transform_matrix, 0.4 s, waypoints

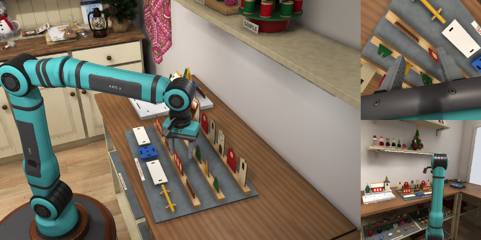R 412 -471 181, 0 0 -100, -56 83 0, 53. Base. Camera -140 -1182 893, 51 66 -54, 78 -62 -2
matrix: -0.828 -0.560 0.001 0.412 -0.560 0.828 0.000 -0.471 0.000 -0.001 -1.000 0.181; gripper: 0.053
base: 0.000 0.000 0.000

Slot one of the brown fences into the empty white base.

matrix: -0.602 -0.798 -0.003 0.417 -0.798 0.602 0.002 -0.490 0.000 0.004 -1.000 0.145; gripper: 0.038
